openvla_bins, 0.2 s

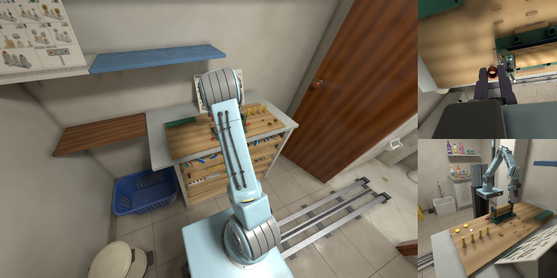R 8 -149 854, -12 44 89, 93 -26 25, 16. Base. Camera 1543, 0 -70 -72

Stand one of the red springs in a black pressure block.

151 134 134 128 128 128 0 128 128 128
